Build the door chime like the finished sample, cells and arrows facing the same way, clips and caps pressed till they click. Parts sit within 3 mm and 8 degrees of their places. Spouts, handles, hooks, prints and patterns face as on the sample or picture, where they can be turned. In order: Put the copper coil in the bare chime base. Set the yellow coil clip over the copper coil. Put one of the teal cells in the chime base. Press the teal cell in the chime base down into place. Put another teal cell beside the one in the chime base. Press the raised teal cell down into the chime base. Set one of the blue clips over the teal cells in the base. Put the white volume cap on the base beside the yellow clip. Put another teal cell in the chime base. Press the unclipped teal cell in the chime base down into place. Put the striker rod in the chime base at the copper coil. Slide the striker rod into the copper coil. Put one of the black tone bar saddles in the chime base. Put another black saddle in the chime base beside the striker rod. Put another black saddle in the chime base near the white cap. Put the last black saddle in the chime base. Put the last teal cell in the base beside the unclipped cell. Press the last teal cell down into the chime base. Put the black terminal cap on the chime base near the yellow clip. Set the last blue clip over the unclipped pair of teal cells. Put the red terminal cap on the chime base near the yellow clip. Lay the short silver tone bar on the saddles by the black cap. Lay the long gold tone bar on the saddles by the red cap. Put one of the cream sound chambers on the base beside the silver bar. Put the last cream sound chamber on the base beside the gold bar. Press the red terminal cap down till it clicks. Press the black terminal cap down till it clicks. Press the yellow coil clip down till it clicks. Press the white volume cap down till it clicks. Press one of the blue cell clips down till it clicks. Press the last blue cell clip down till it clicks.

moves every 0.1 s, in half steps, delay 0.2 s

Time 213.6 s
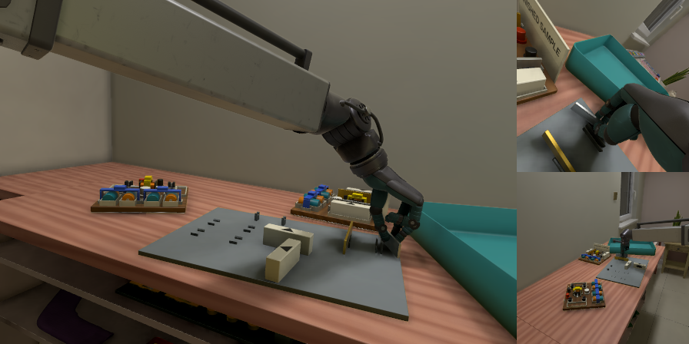C510 R568552397500600500600500496002t515539622i524556622m506556623r492531578l482532570e522496379

Rt503527486i497490496m499489493r500499496l501500498
Rt506539474i496482492m498482488l501499496
R498494501t507540472i496479491m498479487r500499496l502499496
R498486501m498480487r500499496l502499496
R495474504t507538473i497478490r500499496l501500496
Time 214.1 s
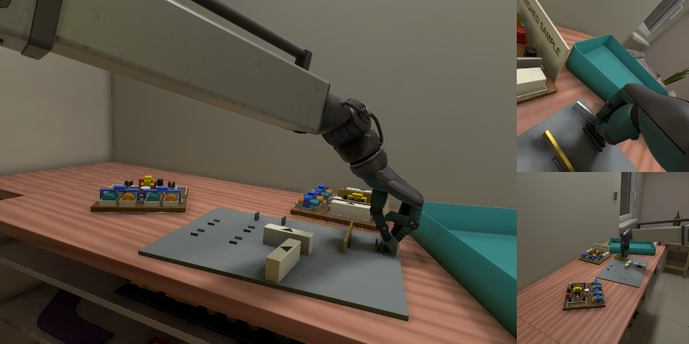C510 R568552397500600500600500496000t515542621i522555621m506554622r492531575l483531567e522496379

R490458506r500499496l501499496
R469456519500498500500r500499496l501500496
R439470534500496500500r500499496
R414484550500494497500r500499496l500500498
R396494560500494497500r500499496l500500498
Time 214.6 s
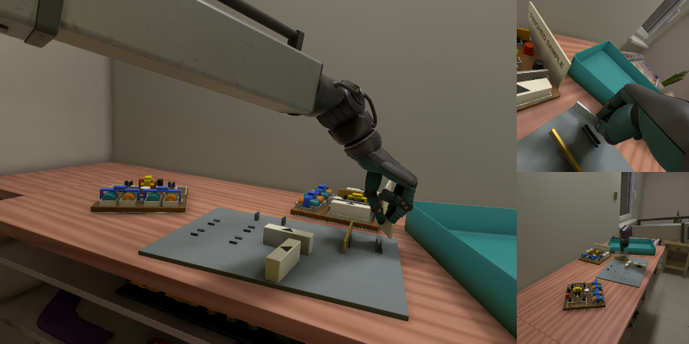C510 R565544399500600500600500497000t515542621i522555621m506554622r492529570l484530561e519489380

R387498565500494500500
R387500565500494500500r500500497l500501499
R386500566500494500500
R386500566500494500500
R387500565500494500500r500501497
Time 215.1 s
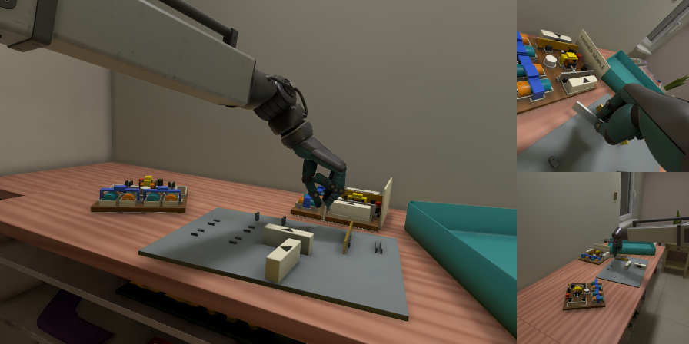C510 R535542416502600500600498503000t516542621i522555621m506554622r492528566l483531557e494488391

R387500565500494500500
R387500565500494500500
R387500565500494500500
R386500566501492502500
R387500565501492502500t506537474
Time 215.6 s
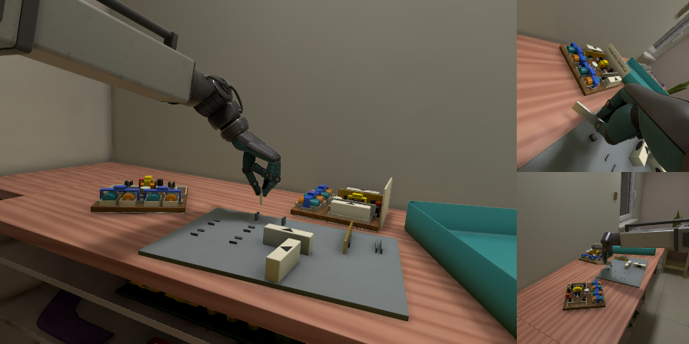C510 R504542433503600500600497508000t516542621i522555621m506554622r492529564l483531556e467488404

R389500564500494500500
R387500565500494500500
R387500568500494500500
R388500567500494500500
R395500561500494500500
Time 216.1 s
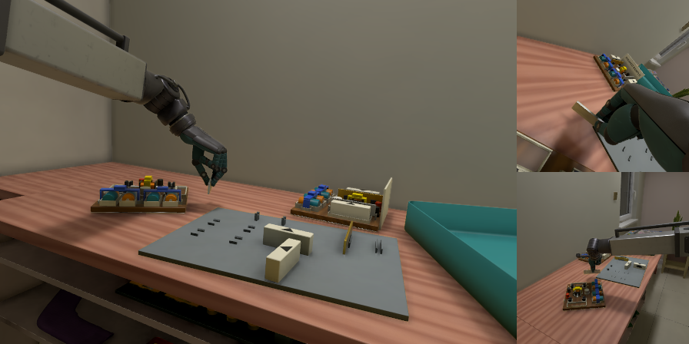C510 R473542450503600500599497514000t515542621i522555621m506554622r492529564l483531556e440488418

R406500554501494502500
R430500541501496502500
R460498524
R482498510500498500500
hold
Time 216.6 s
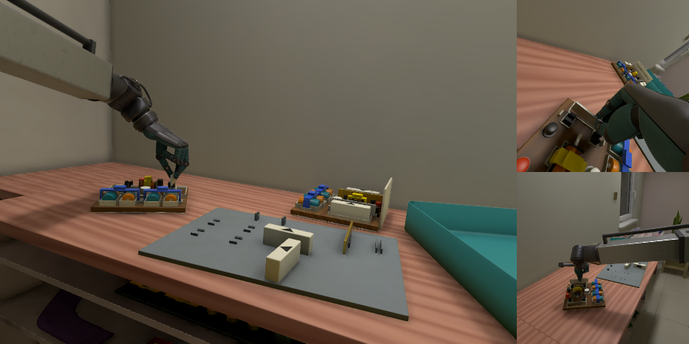C510 R449542464504600501598496518000t516542621i522555621m506554622r492529564l483531556e418489430

R500500500
R501500502501500502500
hold
hold
hold
hold
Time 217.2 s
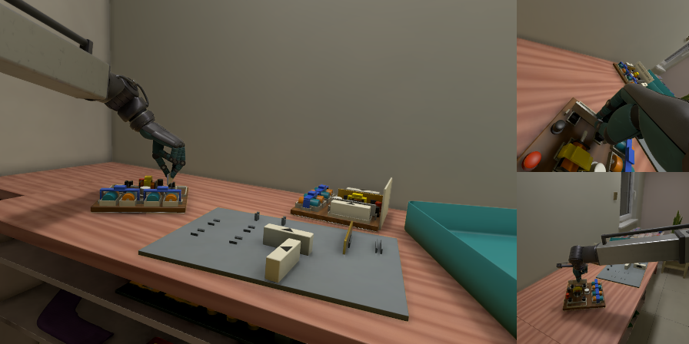C510 R447542465504600501598496519000t516542621i522555621m506554622r492529564l483531556e416488431

R504500499
hold
hold
Rt505537475
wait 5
R500502500
R499506498500498500500
R499508498
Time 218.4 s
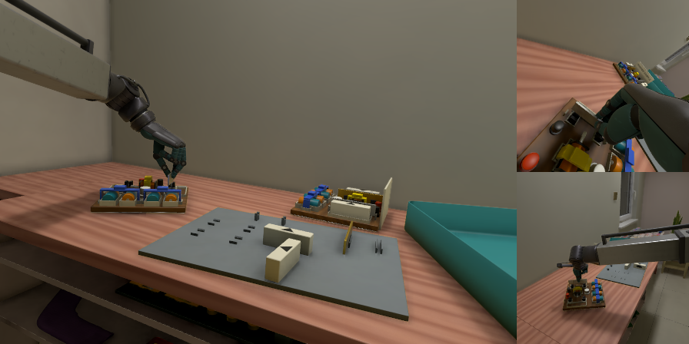C510 R448543465504600501598496519000t516542621i522555621m506554622r492529564l483531556e416488431

R499510498
R500512500
R500512500
R503510500
R501510502
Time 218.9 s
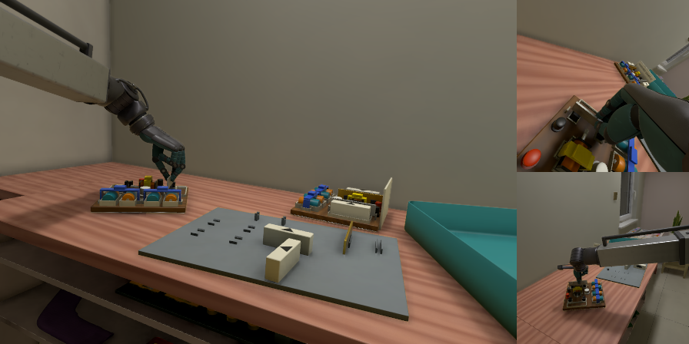C510 R447545464504600501598496520000t516542621i522555621m506554622r492529564l483531556e416491430

R500508500
R500506500
Rt504537475m498480488
R501502502
hold
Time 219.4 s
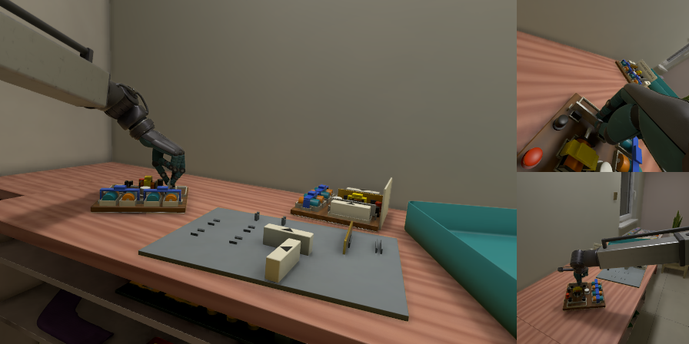C510 R447547464504600501598496520000t516542621i522555621m506554622r492529564l483531556e416493430

hold
Rt502529483i498484493m499484491
Rt500511495i499494498m499495497r500500499
R503502500t499500500i498501500m501500500r499500500l501500500
Rt500500499m501501500r499500500l500500499
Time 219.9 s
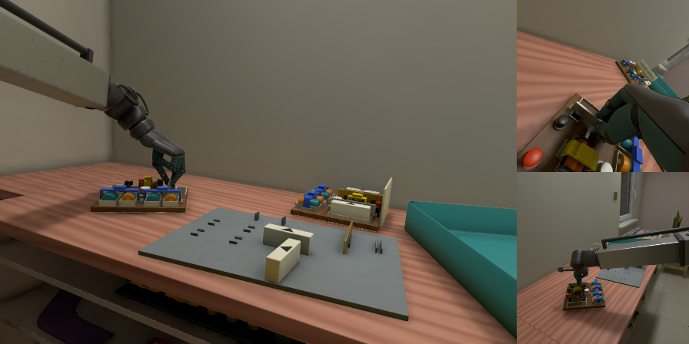C510 R447548464504600501598496520000t515542621i524554621m506554622r492529564l483531556e416493430

Ri499501501m501501500r500500499l499500500
Rt500500499i499501500r501500500l500500501
Rt500498500i499503501m500503500
R500498500t500492500i500507501m500507499r500500503l501500504
R500492500t500492501i501506501m500507500r499500503l500500505
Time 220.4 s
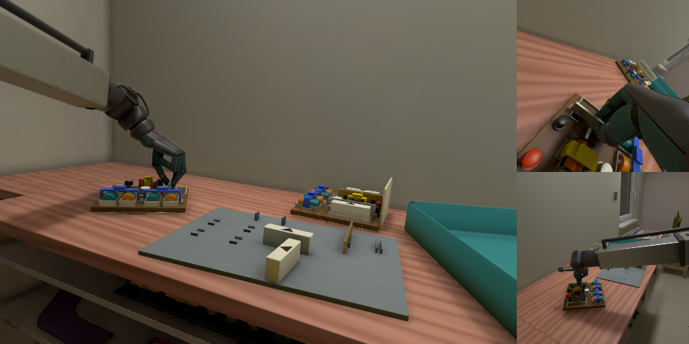C510 R448548464504600501598496520002t515539621i523557622m506556623r492529564l482531556e416493430

R503482500t500495501m500504501r499501509l500500507
R509470495i501500500m500501501l500501509
R522464486500504500500r499501504l500501507
R548472470500508500500r499501503l499501504
R575488452498512501500r500501503l500501502
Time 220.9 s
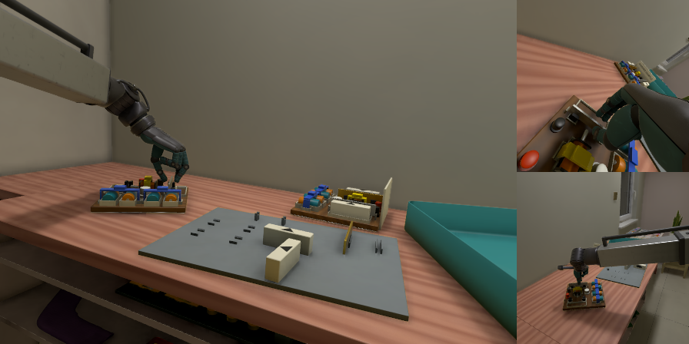C510 R448544464504600501598496520017t515531622i523563623m506564623r492530573l483531564e417490430

R595496439498516501500r500501503l500501502
R604498434500518500500l500501502
R607500432500518500500l500500502
R609500430500516500500
R609500430500516500500
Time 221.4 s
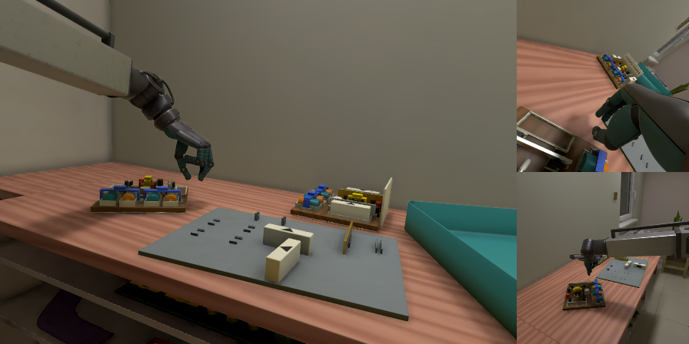C510 R469540451503600501600497508017t515531622i523563623m506563623r491531578l482532569e434486421

R606500430498518501500
R608500429498520501500
R607500432500518500500
R606500433499518498500
R606500430499518498500
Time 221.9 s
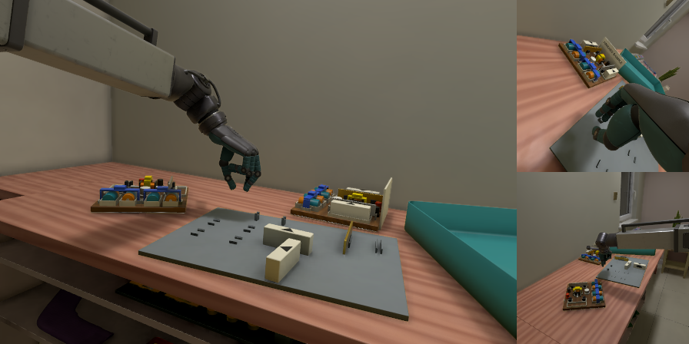C510 R495540434501600500600499494017t515531622i523563623m506563623r491531578l482532570e459486408

R606500430500518500500
R606498430498518501500
R606498433498516501500
R604500434500516500500
R587506444499514498500
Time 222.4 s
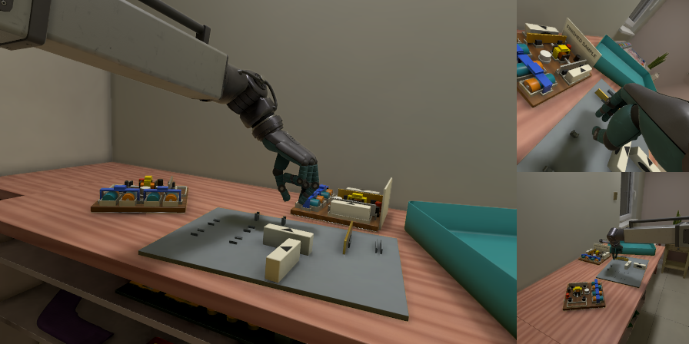C510 R527540413500600500597500475017t515531622i523563623m506563623r491531578l482532570e485486397

R564512458499512498500
R537518476
R513520491
R503512497
hold
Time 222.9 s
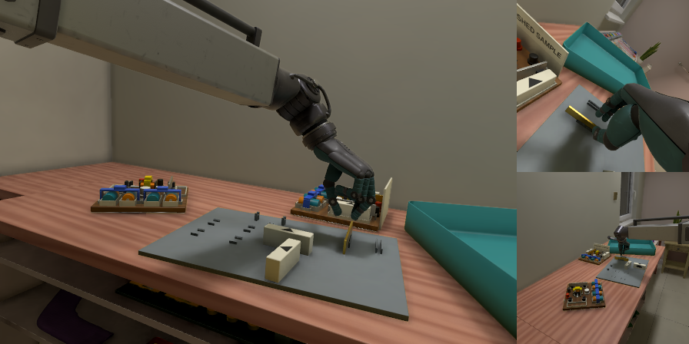C510 R548543400500600500594500465017t515531622i523563623m506563623r491531578l482532570e504488388

R498500501500502500500
hold
hold
hold
hold
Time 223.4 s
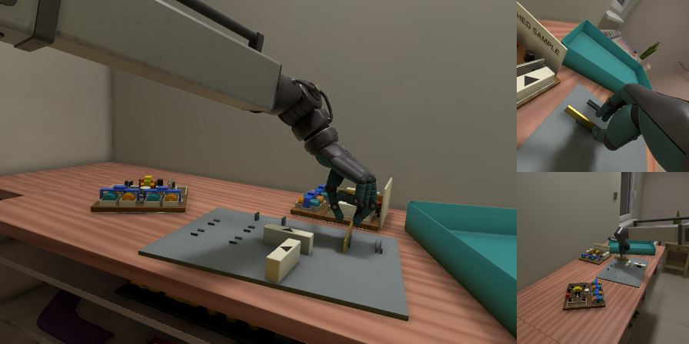C510 R548544399500600500593500464017t515531622i523563623m506563623r491531578l482532570e504489388

hold
R497498503
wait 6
R503508503
R507516505
R507522505
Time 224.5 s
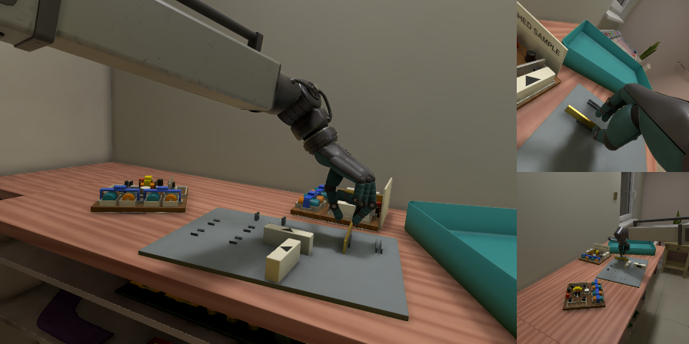C510 R548544400500600500593500464017t515531622i523563623m506563623r491531578l482532570e504489388

R505526503
R503522503
R501516502
R498512501
R498510501
